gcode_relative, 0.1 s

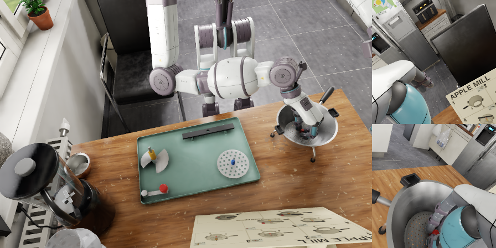R 463 199 827, 0 3 -100, 87 49 1, 4, tips 21 46 153, 34 68 154, 8 73 154. L 770 183 1174, 0 0 -100, -100 0 0, 119, tips 22 14 152, 30 -130 154, 6 -130 154. Camera 962 -180 1645, -59 -5 -81, 8 99 -12

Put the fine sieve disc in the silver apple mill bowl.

T1 G91 G1 X0.0 Y-0.5 Z9.7 A0.0 B0.0 C0.0 S4.9
T1 M100 (thumb) 0.1 -1.1 0.1
T1 M100 (middle) 0.0 1.0 0.2
